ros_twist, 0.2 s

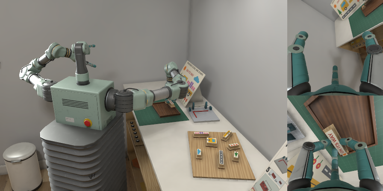R 590 -331 55, 0 -4 -100, 42 91 -4, 24, tips 0 -20 146, 19 11 146, -16 8 146. L 438 191 365, 77 -52 -37, -64 -64 -43, 142, tips 0 82 147, 71 -41 147, -71 -41 147. Base. Camera -1076 -717 846, 86 31 -40, 33 -94 -1

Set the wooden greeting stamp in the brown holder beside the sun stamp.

right_twist: {linear: {x: 0.000, y: -0.003, z: -0.013}, angular: {x: 0.00, y: 0.02, z: 0.00}}
right_gripper: {position: 0.009}
right_thumb: {thumb_x: 0.000, thumb_y: 0.000, thumb_z: 0.000}
right_index: {index_x: 0.000, index_y: 0.000, index_z: 0.000}
right_middle: {middle_x: 0.000, middle_y: 0.000, middle_z: 0.000}
left_twist: {linear: {x: -0.001, y: -0.003, z: 0.001}, angular: {x: 0.00, y: 0.00, z: 0.00}}
left_gripper: {position: 0.142}
left_thumb: {thumb_x: 0.000, thumb_y: 0.000, thumb_z: 0.000}
left_index: {index_x: 0.000, index_y: 0.000, index_z: 0.000}
left_middle: {middle_x: 0.000, middle_y: 0.000, middle_z: 0.000}
cmd_vel: {linear: {x: 0.000, y: 0.000}, angular: {z: 0.00}}
